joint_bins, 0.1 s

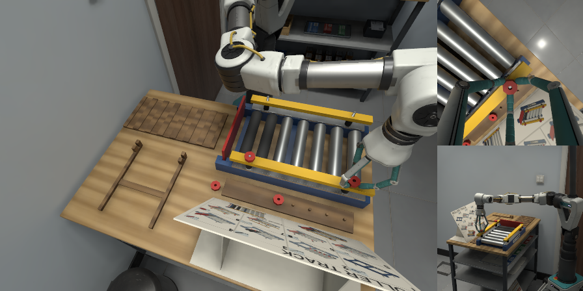R joints 89 51 -70 81 83 -104 76, 676 -412 115, 0 0 -100, 67 -74 0, 25, tips 0 -18 199, 16 9 199, -17 10 199. Torso joints 264. Base. Camera 669 -819 683, -47 33 -82, 65 75 -7

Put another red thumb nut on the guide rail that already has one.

128 127 128 127 128 127 174 15 128 128 128 128 128 128 128 128 128 128 128 128 128
